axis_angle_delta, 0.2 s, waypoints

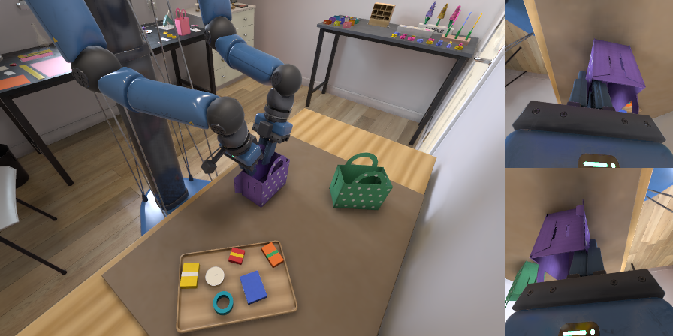R 467 -21 87, 0 34 -94, -100 1 0, 6. L 468 39 92, -1 -34 -94, 100 -1 -1, 14. Base. Camera 768 -385 552, -45 56 -69, 77 64 2

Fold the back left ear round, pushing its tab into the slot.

right position: -0.1 0.0 -0.3; rotation: -0.31 0.95 -0.01 0.3; gripper: 0.6
left position: 0.0 -0.2 -0.6; rotation: -0.25 -0.95 0.18 0.1; gripper: 0.6
base: 0.0 0.0 0.0
